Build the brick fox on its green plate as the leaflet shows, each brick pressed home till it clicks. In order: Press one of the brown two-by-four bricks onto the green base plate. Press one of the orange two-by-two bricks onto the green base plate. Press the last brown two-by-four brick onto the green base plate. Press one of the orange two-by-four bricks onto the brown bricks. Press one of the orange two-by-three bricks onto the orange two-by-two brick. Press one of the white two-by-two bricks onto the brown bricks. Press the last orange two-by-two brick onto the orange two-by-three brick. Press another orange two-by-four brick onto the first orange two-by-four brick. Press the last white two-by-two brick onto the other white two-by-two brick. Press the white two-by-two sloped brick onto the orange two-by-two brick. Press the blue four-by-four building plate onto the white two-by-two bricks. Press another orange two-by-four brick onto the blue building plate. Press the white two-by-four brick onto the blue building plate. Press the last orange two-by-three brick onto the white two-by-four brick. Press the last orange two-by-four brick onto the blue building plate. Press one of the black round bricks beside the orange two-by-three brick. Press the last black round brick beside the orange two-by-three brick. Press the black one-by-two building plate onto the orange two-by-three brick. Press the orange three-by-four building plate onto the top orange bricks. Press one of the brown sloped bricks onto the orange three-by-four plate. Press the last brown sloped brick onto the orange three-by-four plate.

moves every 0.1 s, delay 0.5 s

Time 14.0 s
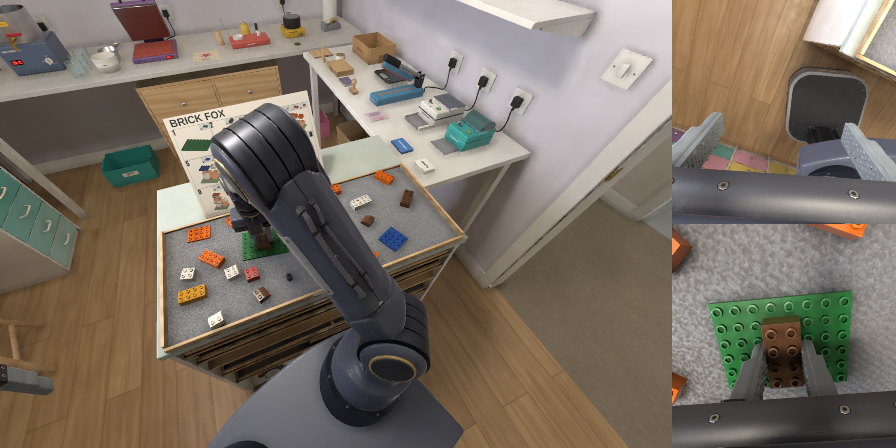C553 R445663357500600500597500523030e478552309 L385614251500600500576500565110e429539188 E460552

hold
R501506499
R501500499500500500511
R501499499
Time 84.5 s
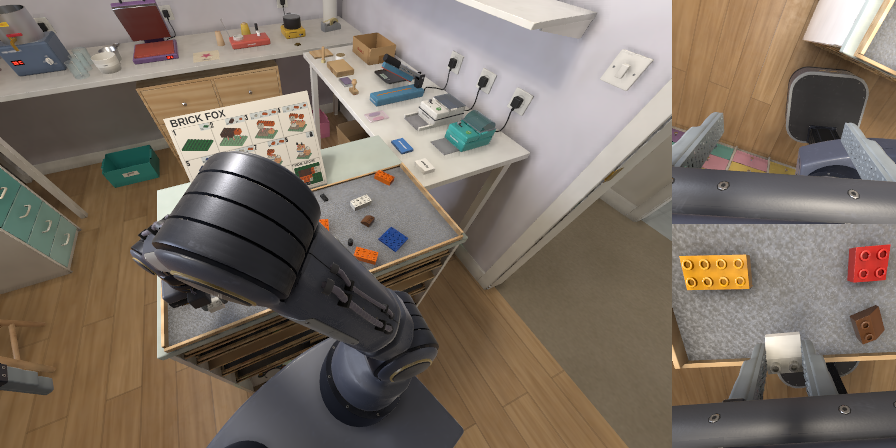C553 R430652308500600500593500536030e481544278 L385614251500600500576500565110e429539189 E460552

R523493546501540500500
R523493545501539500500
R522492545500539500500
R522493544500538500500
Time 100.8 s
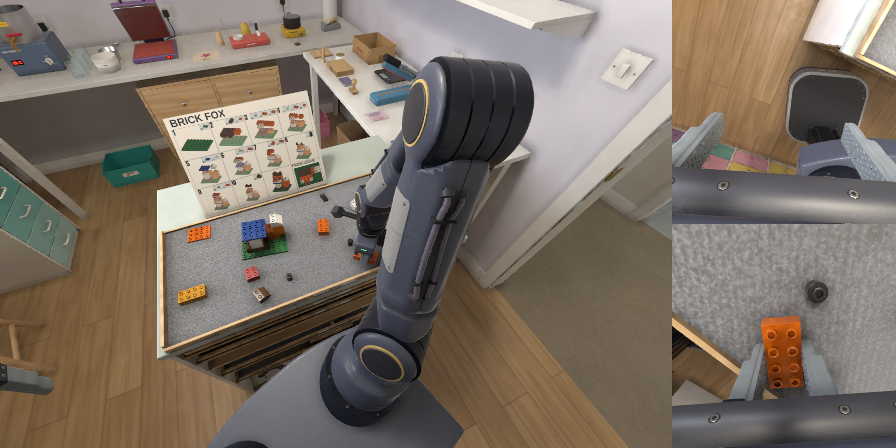C553 R519665345500600500531500595030e528538308 L385614251500600500576500565110e429539188 E460552

R498486500
R486476502500497500500
R471471505500494500500
R455471509500491500500e493497494
R443475511500489500500
R437478512500488500500
R436479512500487501500
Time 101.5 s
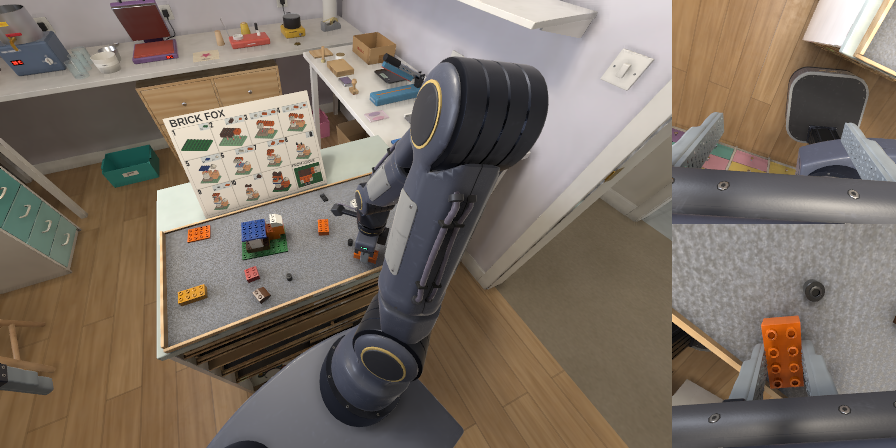C553 R518663345500600500531500595030e530538305 L385614251500600500576500565110e429539188 E460552

R436479512500487501500
R436480512500487501500
R436482512500487501500
R437485512500487501500
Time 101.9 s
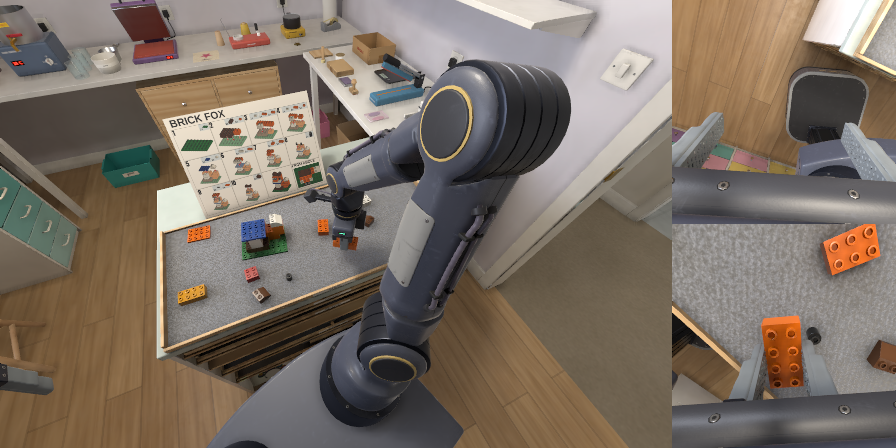C553 R501652349501600500519500598030e529537302 L385614251500600500576500565110e429539188 E460552

R438491512500487500500e455515509
R441497511500488500500e455518509
R456508508500491501500
R475515505500495501500
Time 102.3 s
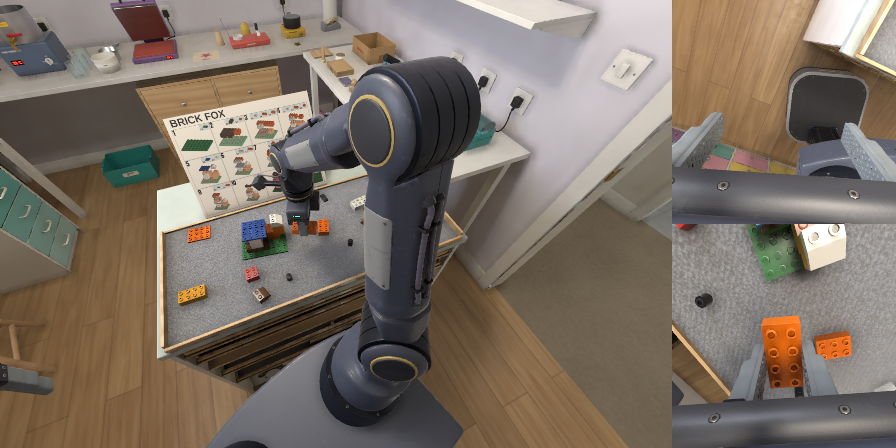C553 R474643354501600500500500600030e512538304 L385614251500600500576500565110e429539188 E460552

R491512502
R499504500
R502500500
hold
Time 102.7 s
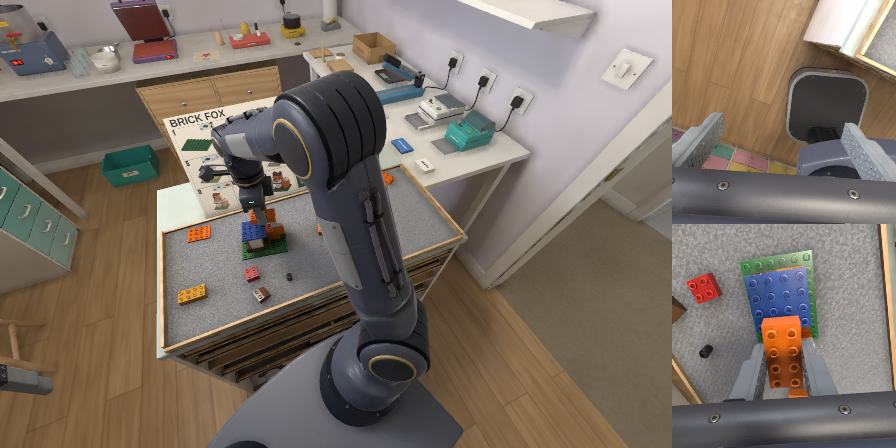C553 R447639359501600500481501598030e494544308 L385614251500600500576500565110e429539188 E460552

hold
hold
R502507499
R502513499
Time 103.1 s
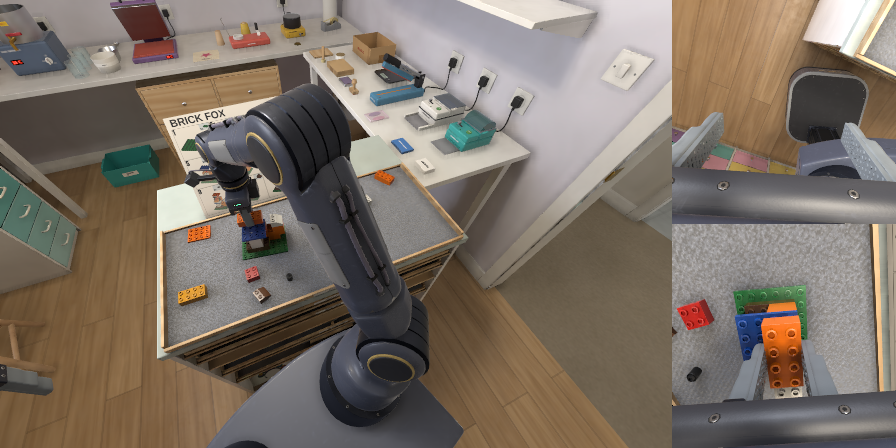C553 R440643360500600499477501597030e488547311 L385614251500600500576500565110e430539188 E460552

R502511501
R502504502
R501501502501501500500
R500501501
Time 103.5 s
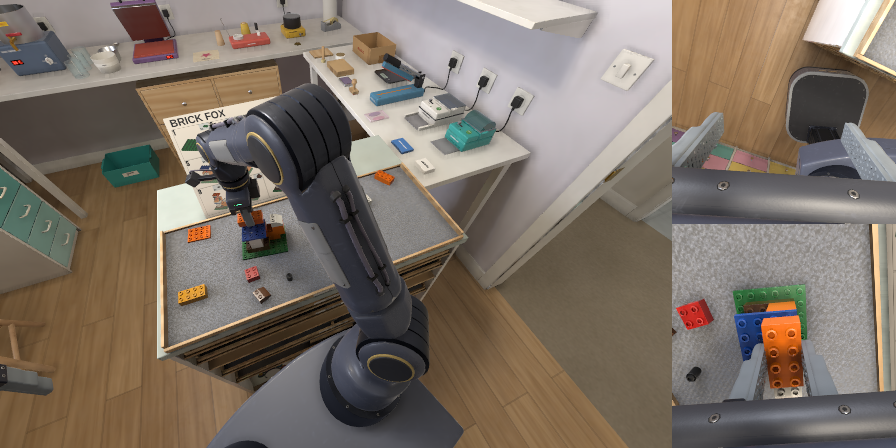C553 R440644360500600500477500597030e488547311 L385614251500600500576500565110e429539188 E460552

R499501500
R500502499
R501504499
R502507500
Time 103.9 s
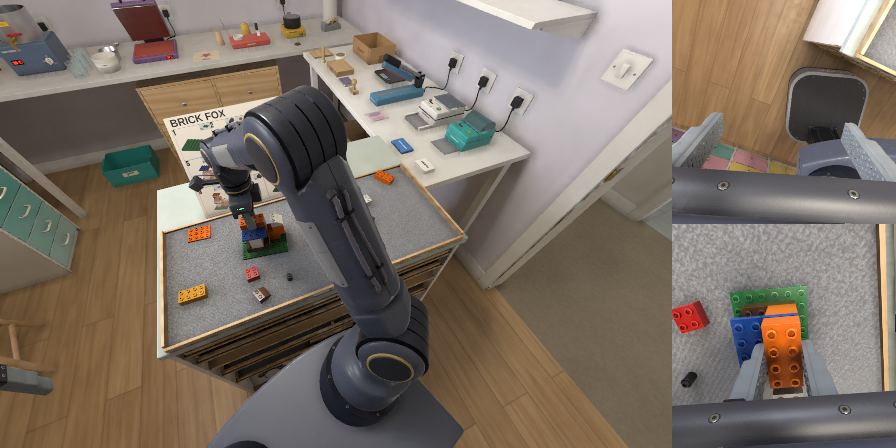C553 R440647361500600499477501597030e487548312 L385614251500600500576500565110e429539188 E460552

R502511500
R501514500
R501513500
R501512500
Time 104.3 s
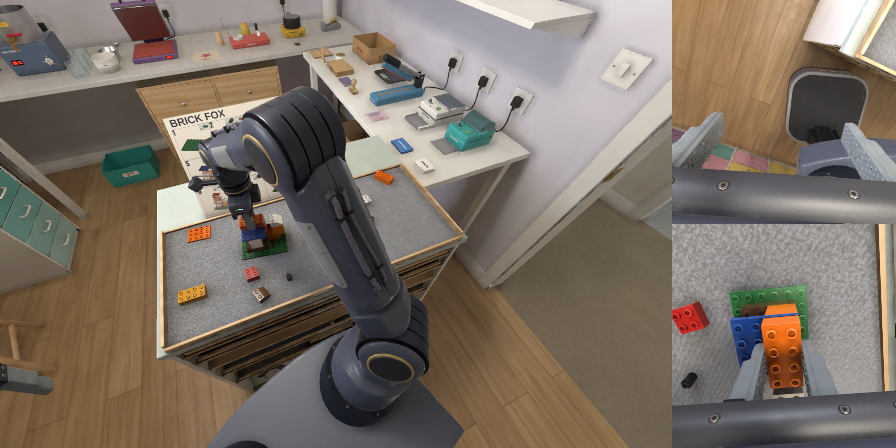C553 R440647361500600500478500597030e486548312 L385614251500600500576500565110e429539188 E460552

hold
hold
R501506500
R501500500500500500511
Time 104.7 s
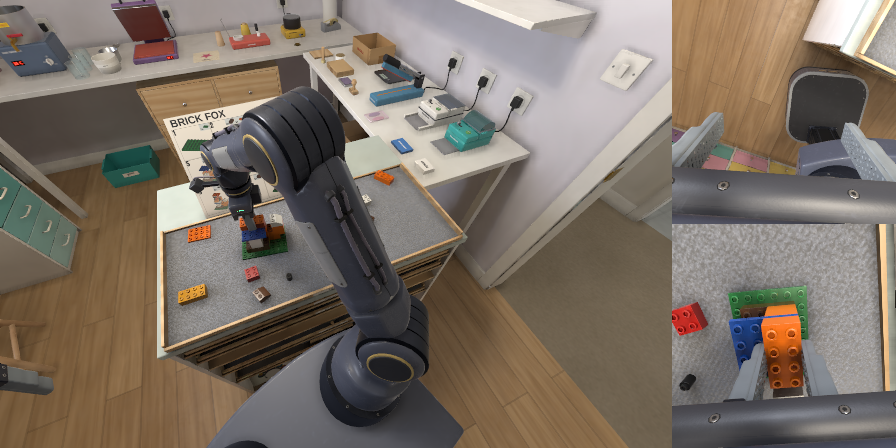C552 R440648361500600500478500597030e486549313 L385614251500600500576500565110e429539189 E460552

R501499500
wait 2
R501497499
R501487499
R502476500
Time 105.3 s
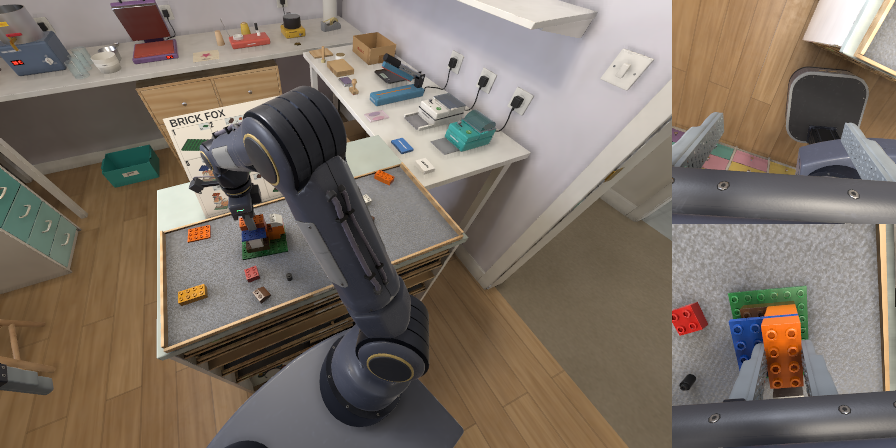C553 R440648360500600500478500597030e487548312 L385614251500600500576500565110e429539188 E460552

R508467503500503500500
R517467506500507500536
R533479514500515500500e517491496
R548492521500523500500
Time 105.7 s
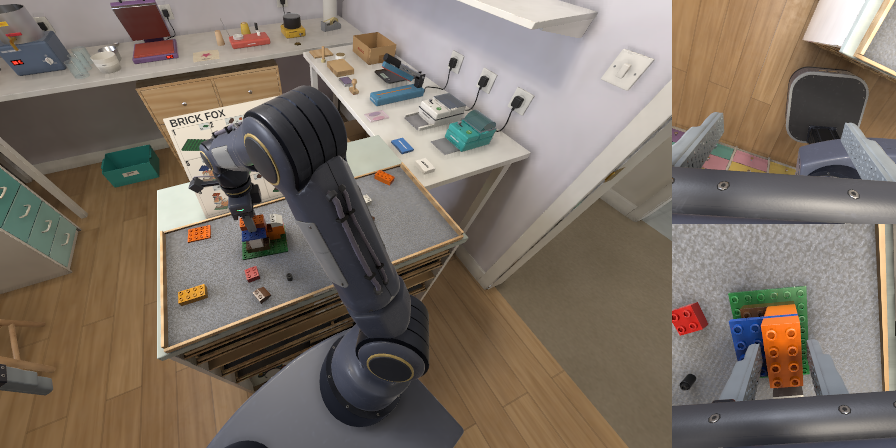C553 R440647360500600500478500597041e487548312 L385613251500600500576500565110e429539188 E460552

R556504524499526500500
R558511525500526500500
R556515524500526500500
R556516524500527500500
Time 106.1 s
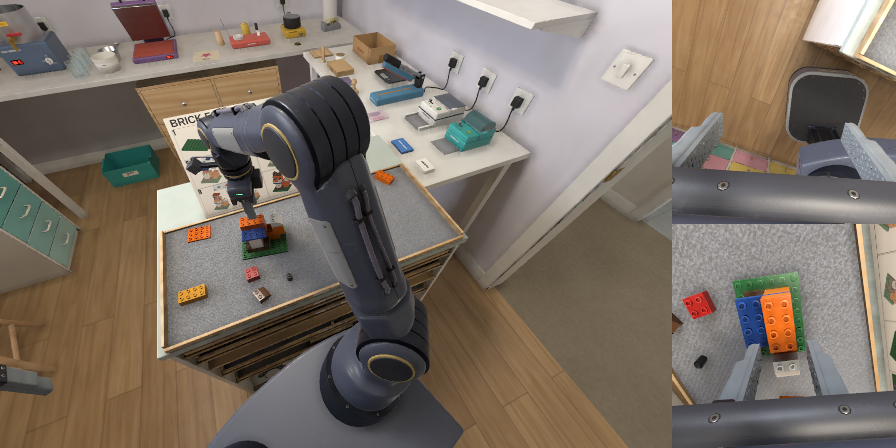C553 R445635362500600501485499599041e493545310 L385614251500600500576500565110e430539188 E460552

R555516524500526500500e505505513
R557517524500526499500
R556518524500526499500
R556518524501526500500
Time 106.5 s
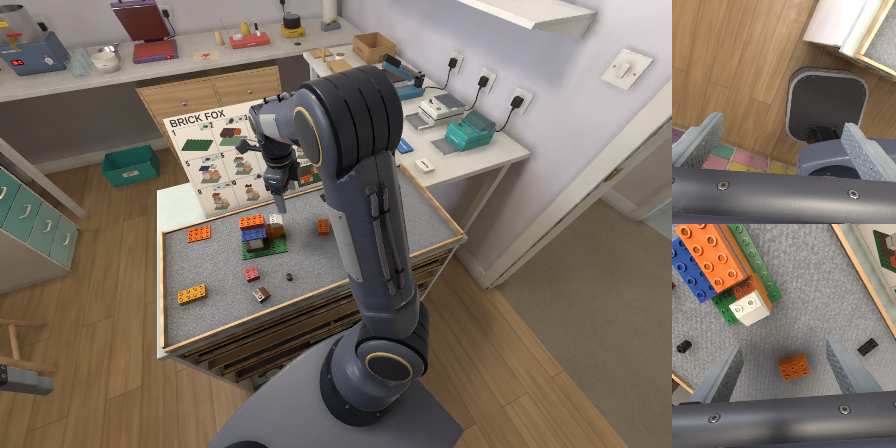C553 R468637373500600500522500597077e501542311 L385614251500600500576500565110e429539188 E460552

R555517524501526500500
R551515522500524500500
R540512517500519500500
R528508511501513500500
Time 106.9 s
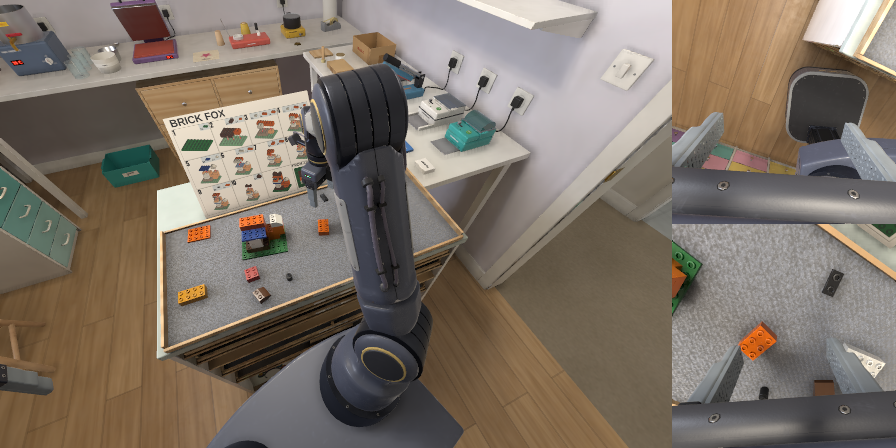C553 R491644383500600499558500582077e504544317 L385614251500600500576500565110e429539188 E460552

R514503505501506500500
hold
hold
hold
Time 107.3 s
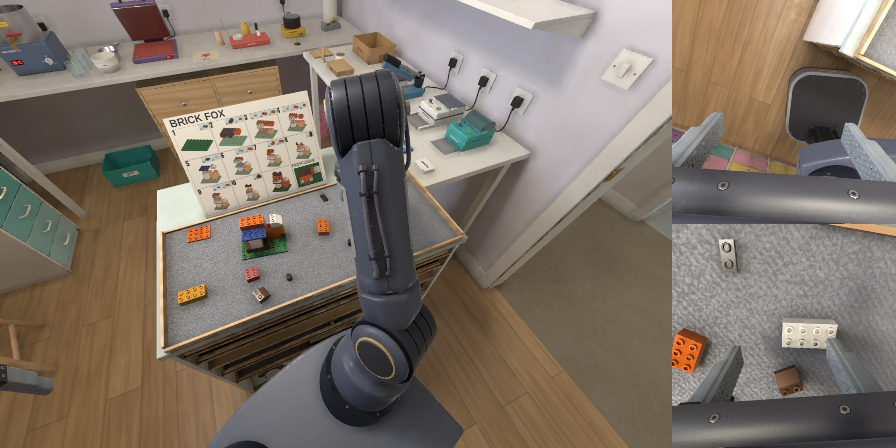C553 R513652393500600499583500556077e507550327 L385614251500600500576500565110e429539188 E460552

hold
hold
R499508498500501500500e493505504
R499517498
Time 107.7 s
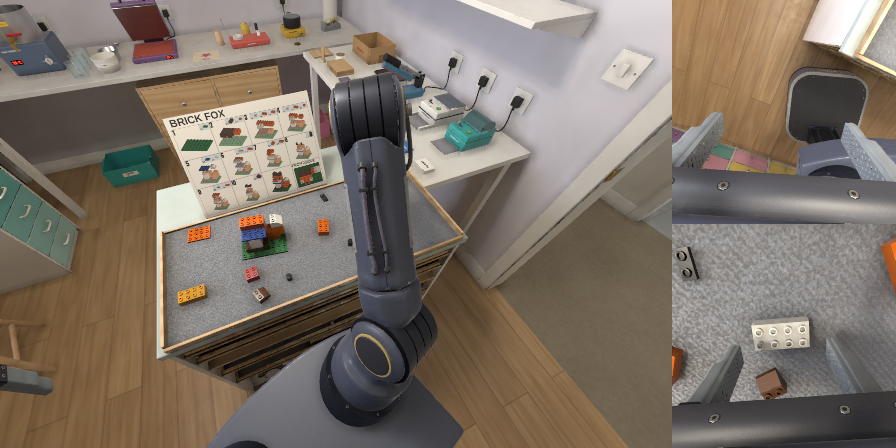C553 R518653395500600500587500548077e508552330 L385614251500600500576500565110e429539188 E460552

R499522499
R501522499
R501518499
R500513499500500500460
R500508499500500500460
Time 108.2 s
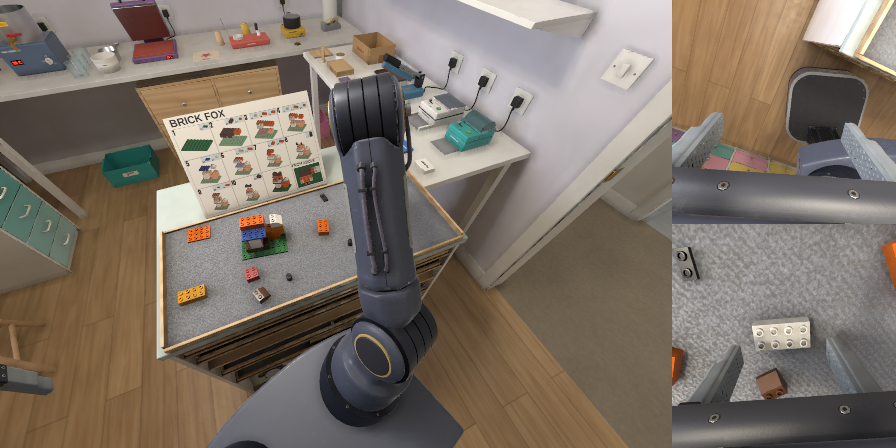C553 R518654395500600500588500548077e507552331 L385614251500600500576500565110e429539188 E460552

R500504499500500500460
hold
R500499499500500500460
R501499499500500500490
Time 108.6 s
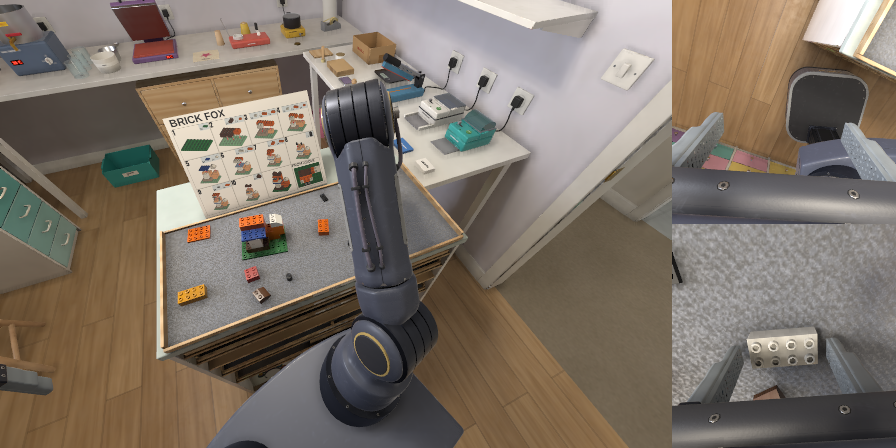C553 R518663395500600500588500548077e506556334 L385613251500600500576500565110e429539188 E460552

R501499499500500500490
R501499499500500500490
hold
R500499500
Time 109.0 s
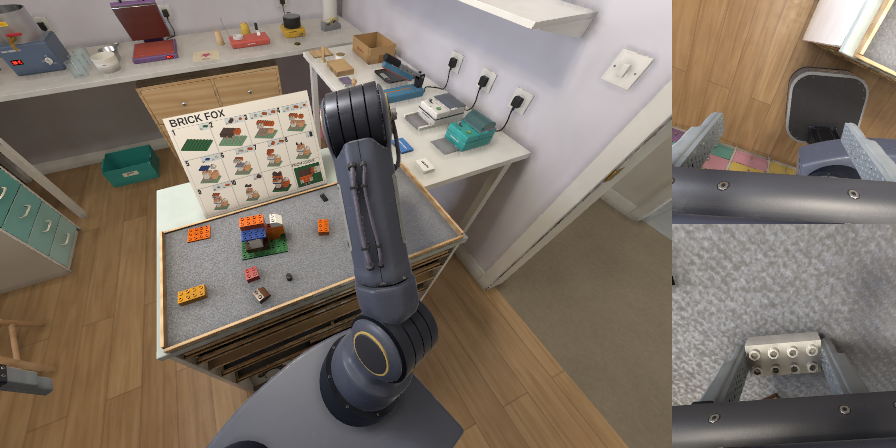C553 R518666395500600500588500548063e505557336 L385613251500600500576500565110e429539188 E460552

hold
R500499499
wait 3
R500493499
R499485498
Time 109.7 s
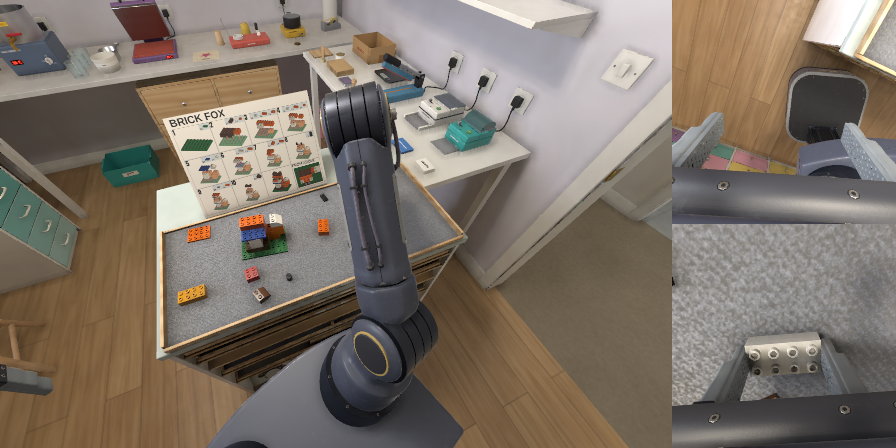C553 R518666395500600499588500548062e505557336 L385613251500600500576500565110e429539188 E460552

R489476493501501500500
R477473486500503500500
R463474478500504500500
R453477472500505500500e483483469
R449480470500505500500e480486469
R446481469499505500500
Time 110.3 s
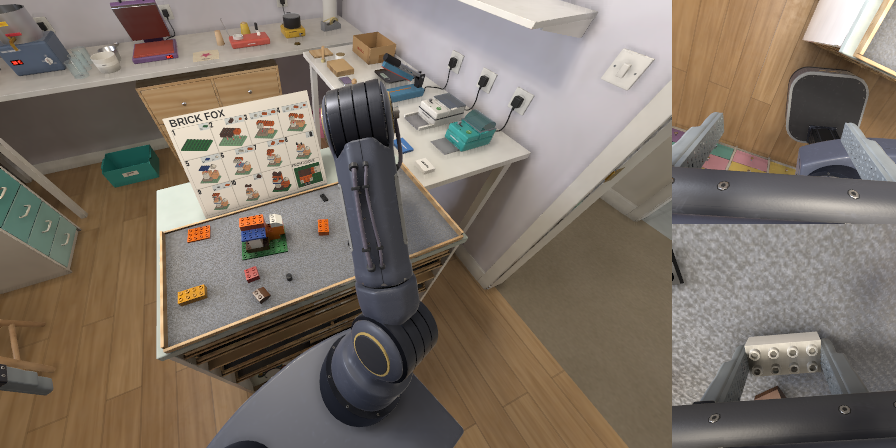C553 R517662395500600500588500548062e506556334 L385613250500600500576500565110e429539188 E460552

R448483470499505500500
R448483469500506500500
R447482469500506500500
R449482470500505500500
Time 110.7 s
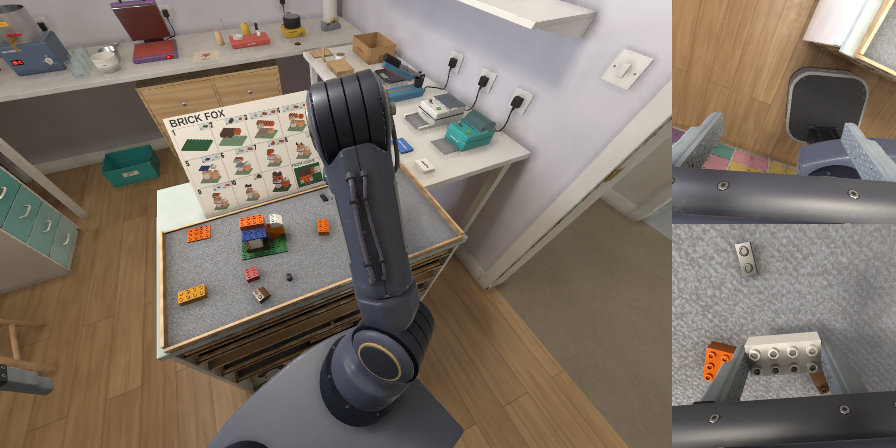C553 R501651385500600501591500542062e502548323 L385614251500600500576500565110e429539188 E460552

R448483470500505501500e481500474
R449485471500505501500
R449489471499505500500
R452493472499505500500
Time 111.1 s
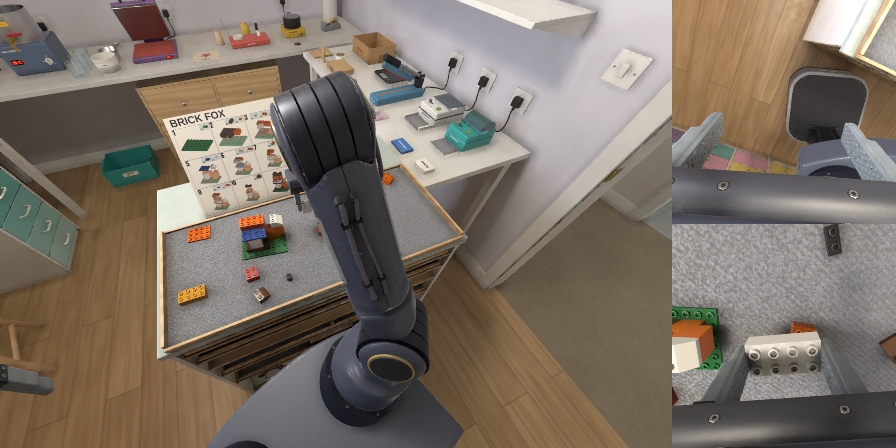C553 R478644373500600500594499534062e495544310 L385614251500600500576500565110e429539188 E460552

R465503479500504501500
R479510487
R491509495500501501500
hold
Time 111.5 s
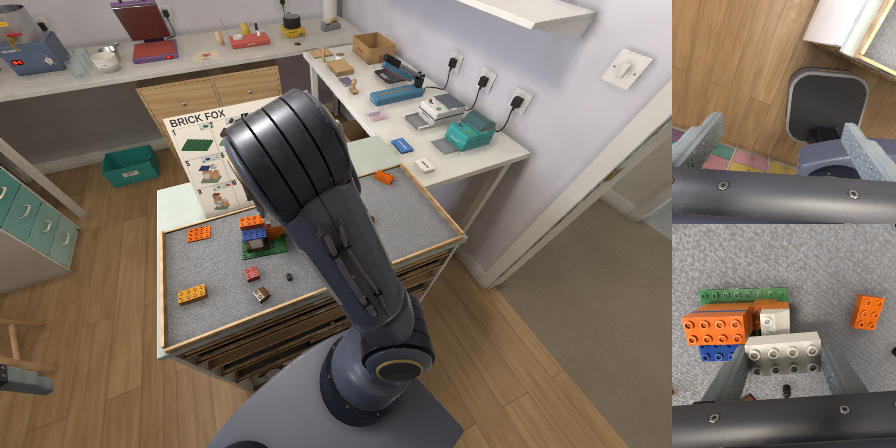C553 R456637360500600501596500527062e487543298 L385614251500600500576500565110e429539188 E460552

hold
R502499500500500500500
R502501499
R502509500
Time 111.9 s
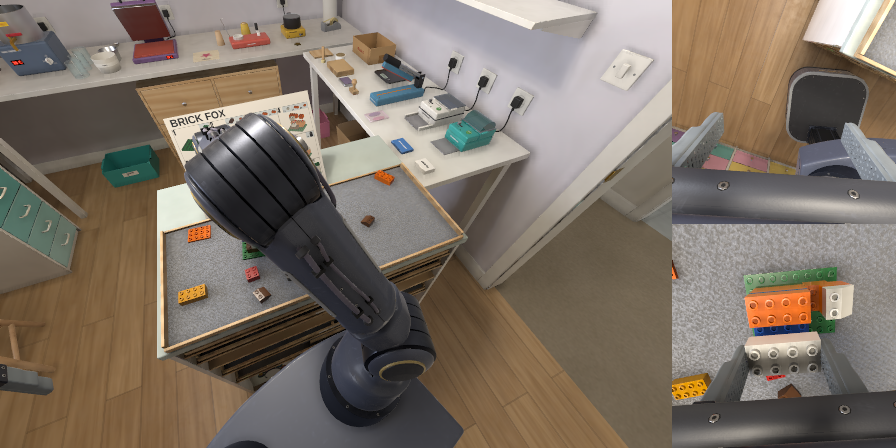C553 R442639352500600500597500523062e480546293 L385614251500600500576500565110e429539188 E460552

R501517500
R501519500
R501514500
R501507501
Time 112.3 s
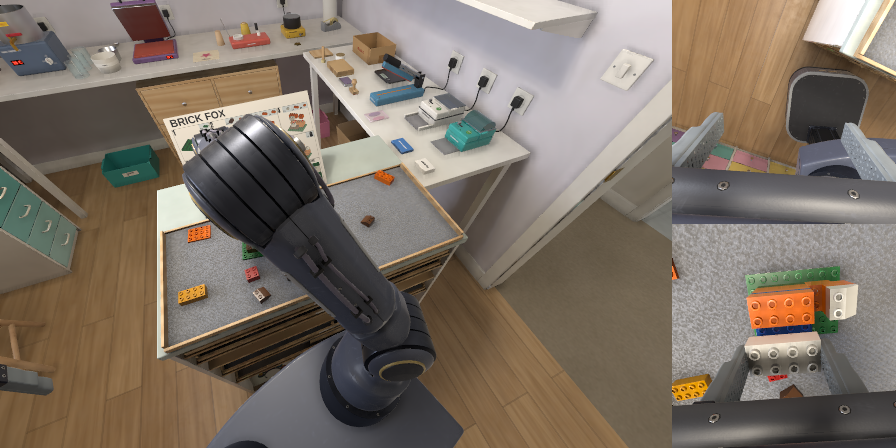C553 R442640353500600500597500522062e480546293 L385614251500600500576500565110e429539188 E460552

R501503502
R500501500
R500500499
R501501499e497502497
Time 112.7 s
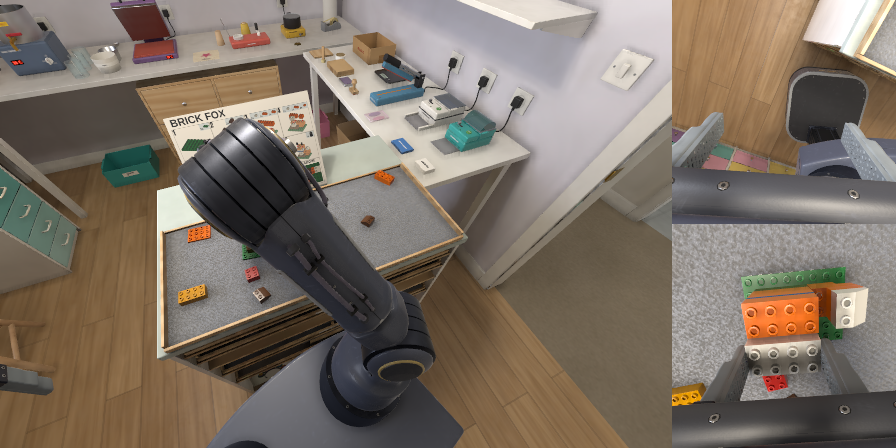C553 R442646353500600500597500522062e478548294 L385614251500600500576500565110e429539188 E460552

R502501500
R502504500
R501507501
R501511500
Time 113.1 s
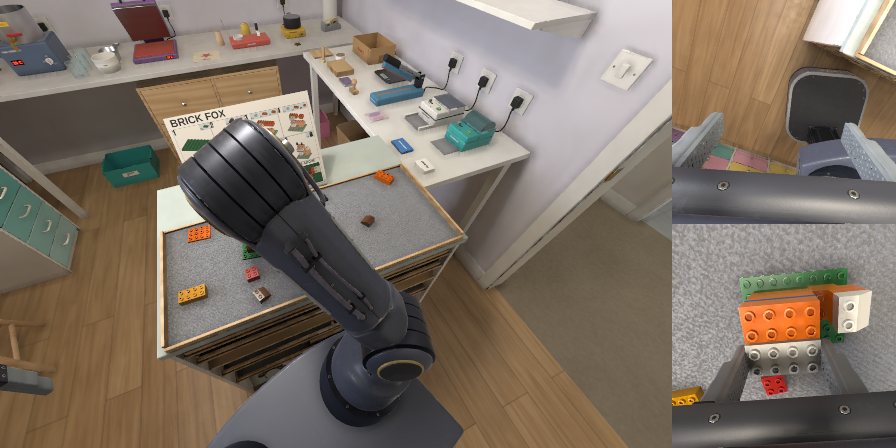C553 R442647353500600500597500522062e477548296 L385614251500600500576500565110e429539188 E460552

R501514500
hold
R501512500
hold
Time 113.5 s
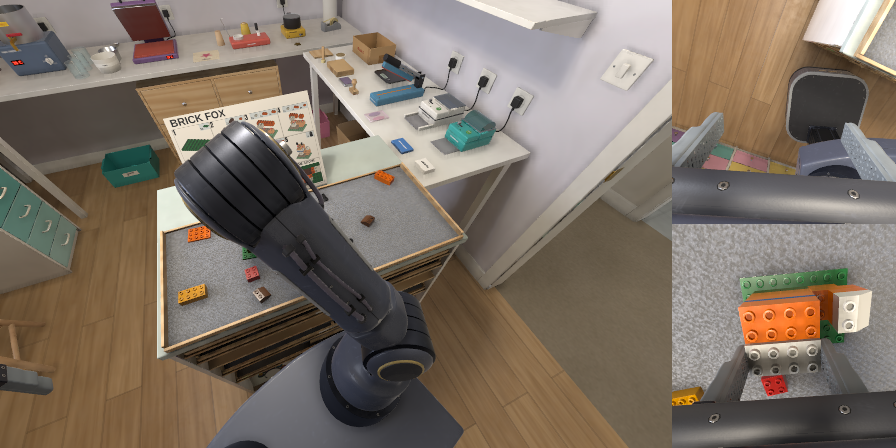C553 R442647353500600500597500522062e476549295 L385614251500600500576500565110e429539188 E460552

hold
R501505500
R501500500500500500511
R501499500
hold
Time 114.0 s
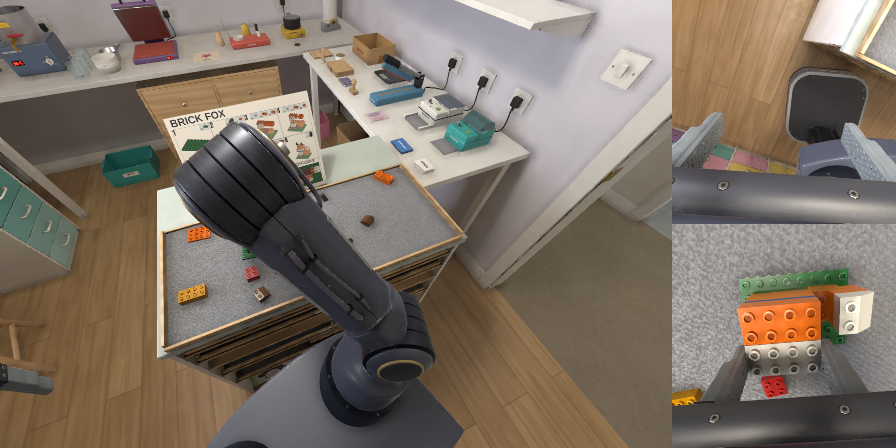C552 R442648354500600500597500522062e475549296 L385614251500600500576500565110e429539189 E460552

hold
R502496499
R502486499
R502476500
R505474501500501500500
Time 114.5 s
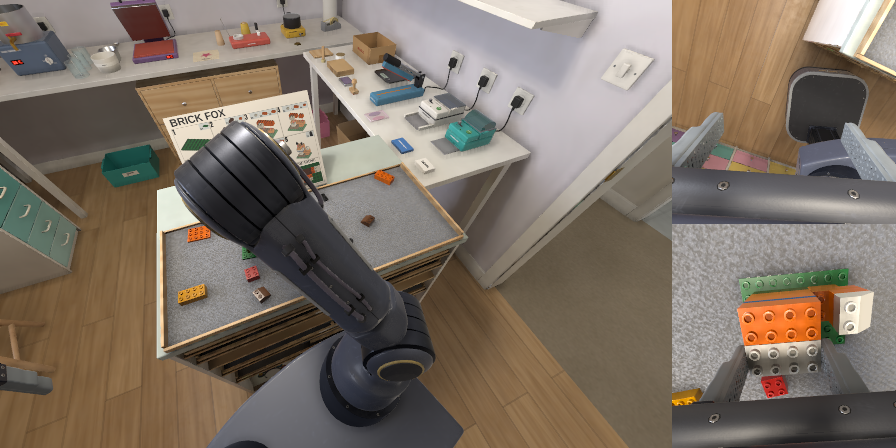C553 R442648353500600500597500522071e476549295 L385613251500600500576500565110e429539188 E460552

R512478504499501500472
R527488511500502500500
R542498517500504500500e516493508
R553505520500505500500e517493511
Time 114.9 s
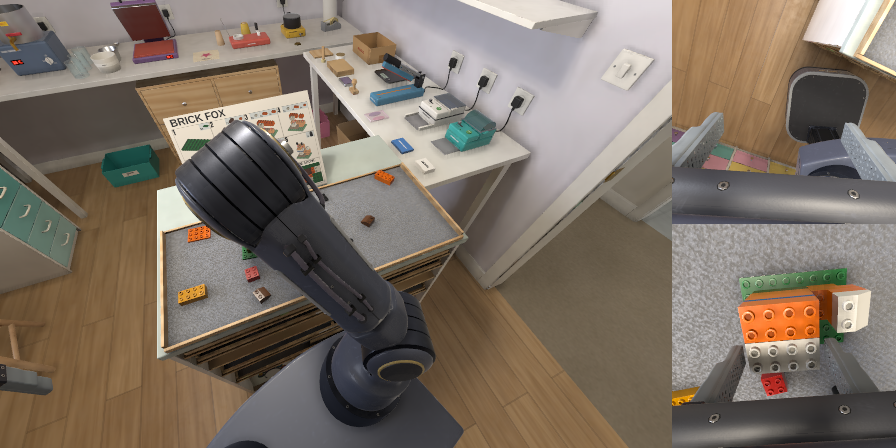C553 R442646353500600500597500522073e477548294 L385613251500600500576500565110e430539188 E460552

R554508521500505500500
R555511522500505500500
R554514521500504500500
R550519520500504499500
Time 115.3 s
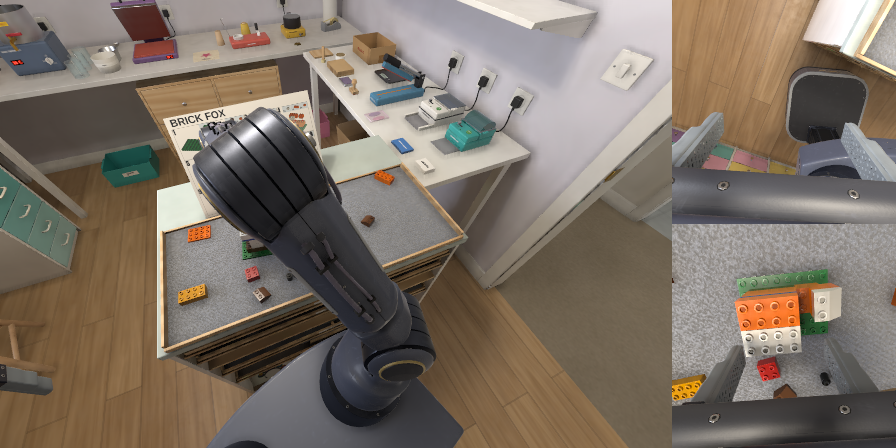C553 R447637355500600500598500521073e483544294 L385613251500600500576500565110e430539188 E460552

R543523517501504499500
R529524511
R516521505500501500500
R506512501
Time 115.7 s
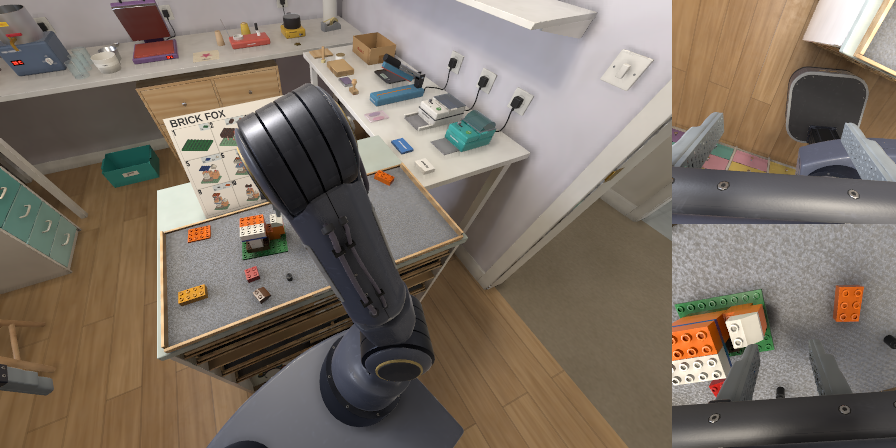C553 R469641364500600500599500514045e491542300 L385614251500600500576500565110e429539188 E460552

hold
hold
hold
R500508500e493505503
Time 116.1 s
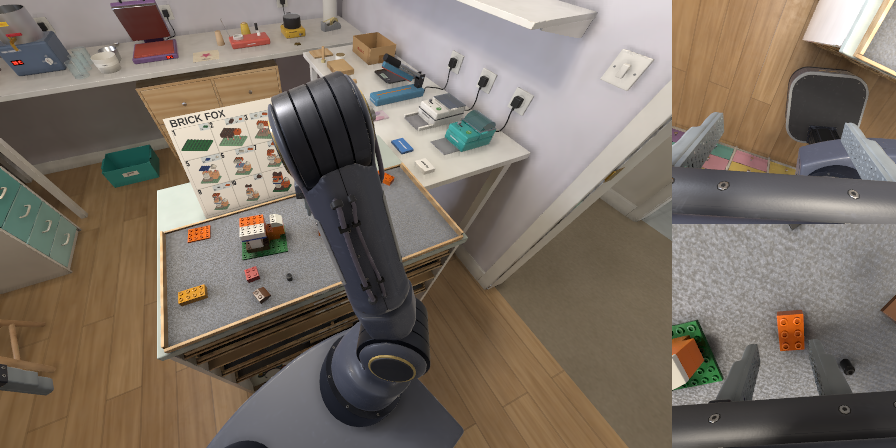C553 R487650371500600500600500509045e494544309 L385614251500600500576500565110e429539188 E460552

R500517500501501500500
R500522500
R501522500
R501518499
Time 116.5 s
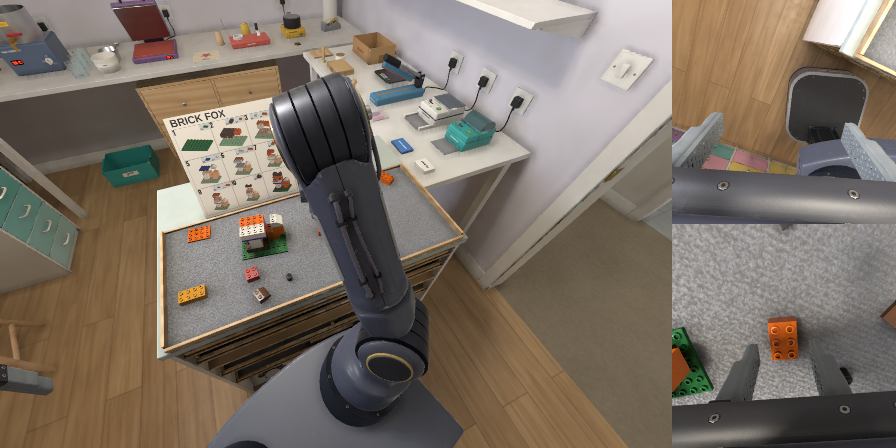C553 R488653372500600499600500508045e494545312 L385614251500600500576500565110e429539188 E460552

R501513499500500500460
R500507499500500500460
R500504499500500501460
hold
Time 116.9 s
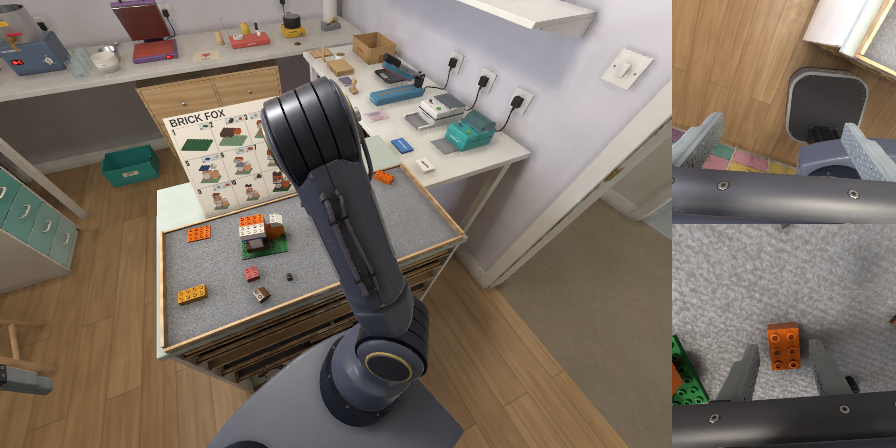C553 R488659372500600500600500508045e491547314 L385613251500600500576500565110e429539188 E460552

R501499500500500500464
hold
hold
hold
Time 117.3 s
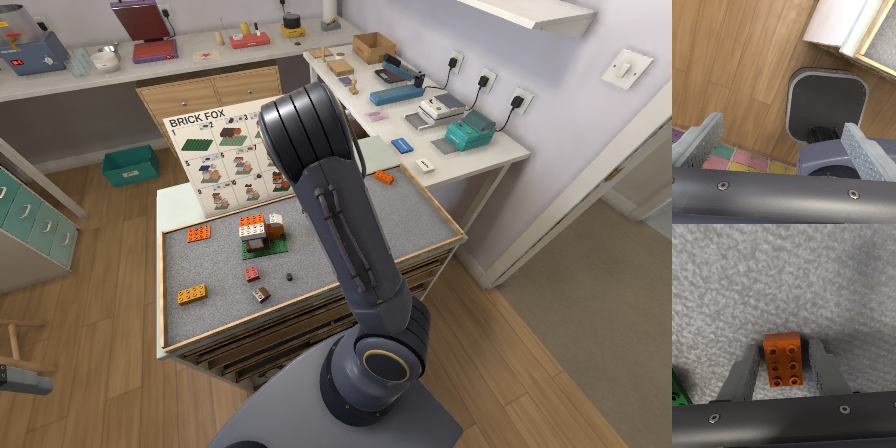C553 R488665372501600500600499508045e489550317 L385613251500600500576500565110e429539188 E460552

hold
R501493499
R500485499
R496473498
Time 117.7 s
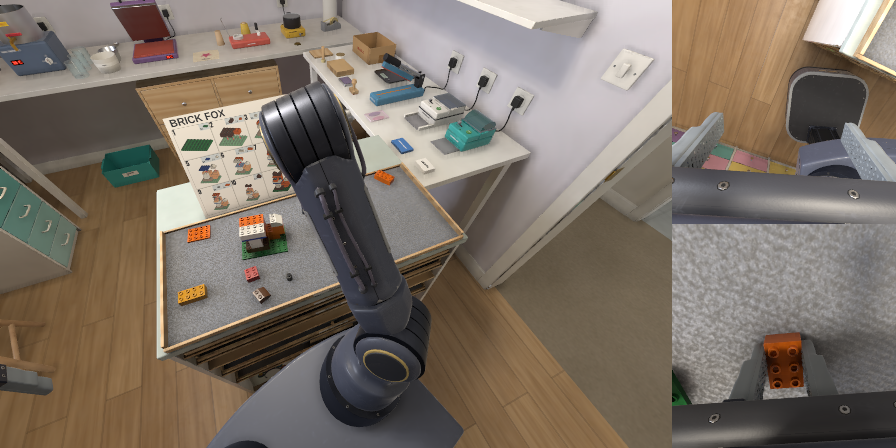C553 R488665372500600500600500508030e489550318 L385613251500600500576500565110e429539188 E460552

R491464495500499500500
R479459490500498500500
R468461486500497500500e497490471
R458468482500496500500
R452474479500495500500
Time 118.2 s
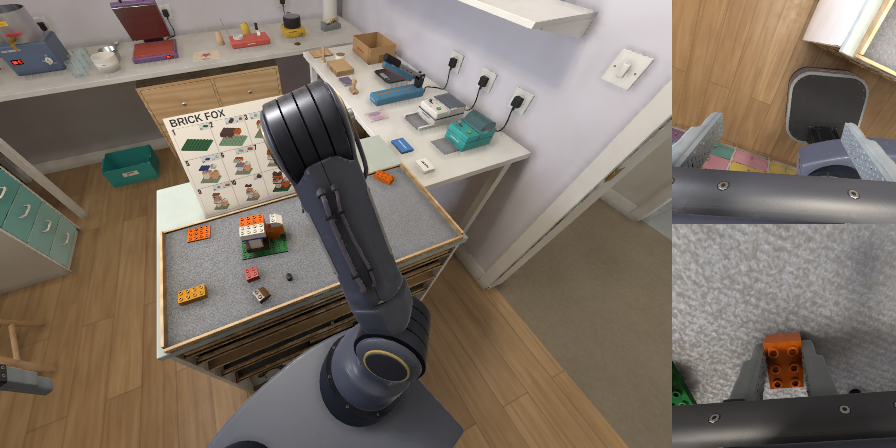C553 R488663372500600500600500508030e490549316 L385613251500600500576500565110e429539188 E460552

R450481478499495500500
R450486479499495500500
R449490479500495500500
R454494480500496501500e480507487
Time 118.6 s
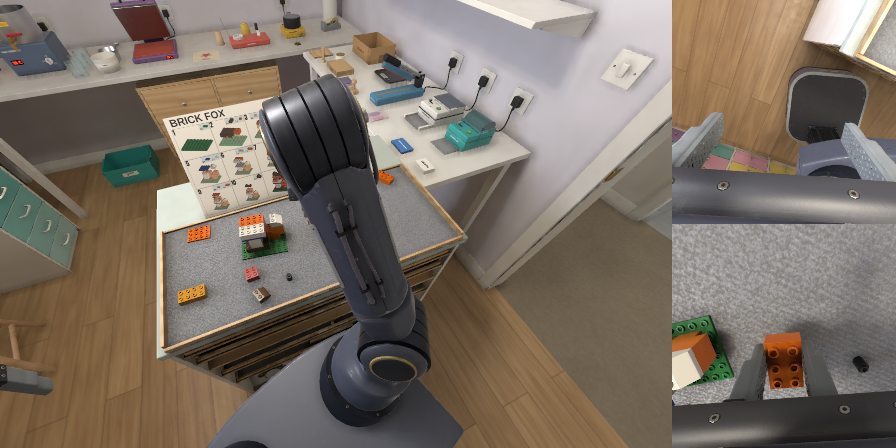C553 R480647368500600500599500510030e492543305 L385613251500600500576500565110e429539188 E460552

R464500484500497501500
R479506490
R491506496
R498502499
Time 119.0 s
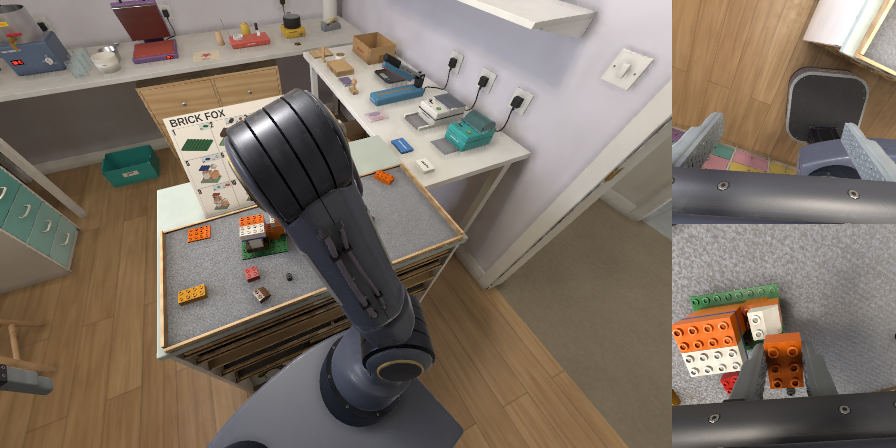C553 R458638360501600500598499517030e487543297 L385613251500600500576500565110e429539188 E460552

hold
R502499500500499500500
hold
hold
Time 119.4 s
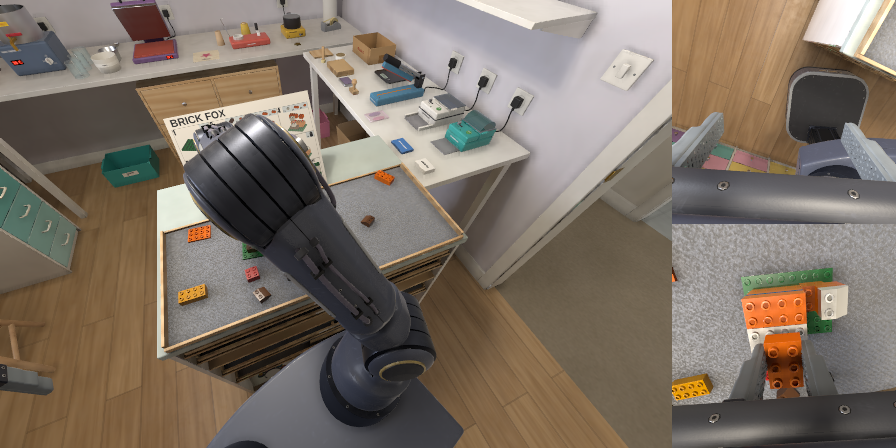C553 R443638353501600500598499522030e480546293 L385614251500600500576500565110e430539188 E460552

R502507499
R502513499
R502511500
R502505501
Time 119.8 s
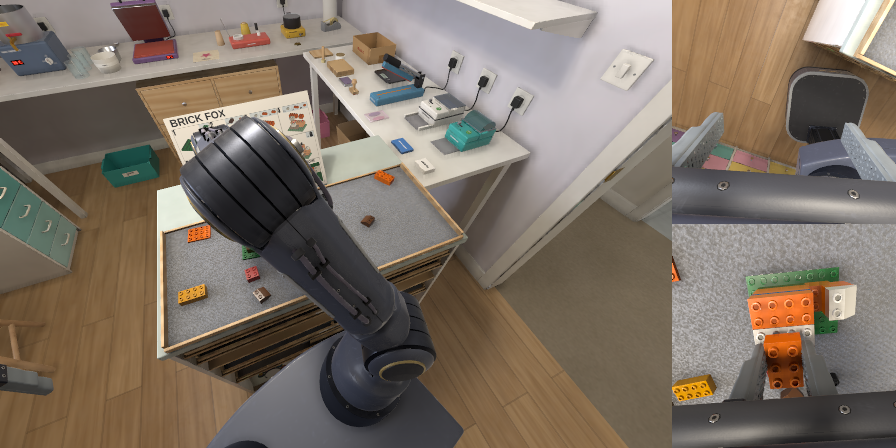C553 R442639353500600500598500522030e479546293 L385614251500600500576500565110e429539188 E460552

R501501501
R500501500
R500501499
R500501498
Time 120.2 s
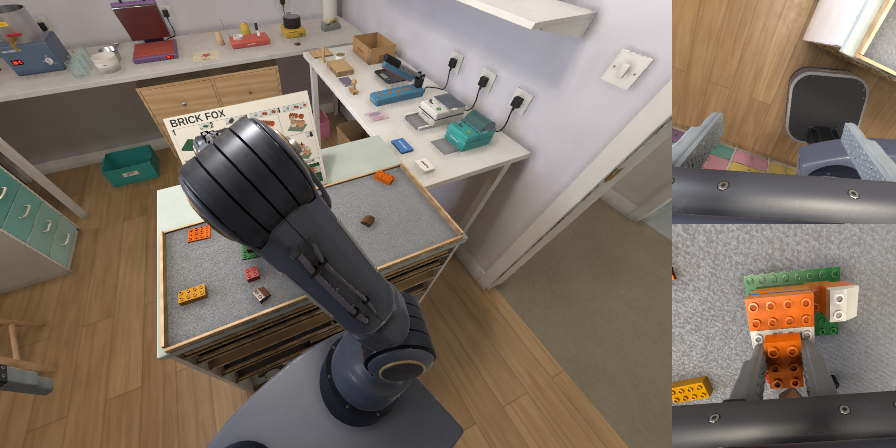C553 R442642353500600500597500523030e478547293 L385614251500600500576500565110e429539188 E460552

R501503498
R502505499
R502508499
R501510499
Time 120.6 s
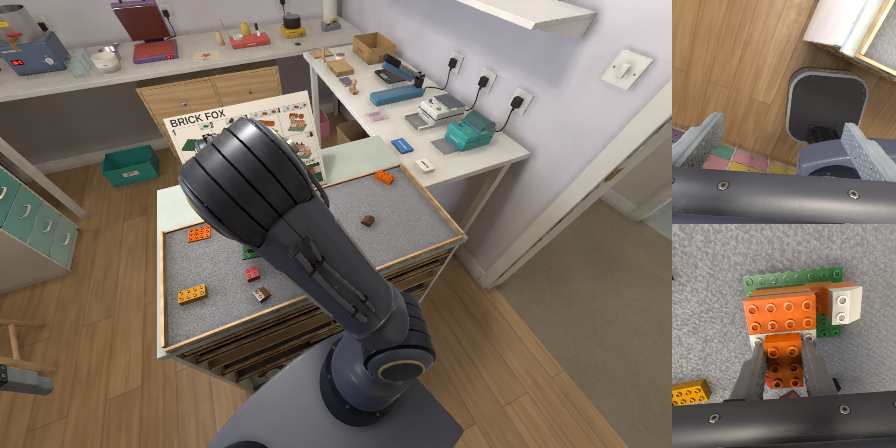C553 R442643353500600500597500523030e478547294 L385614251500600500576500565110e429539188 E460552

R501508499
hold
hold
R501504499
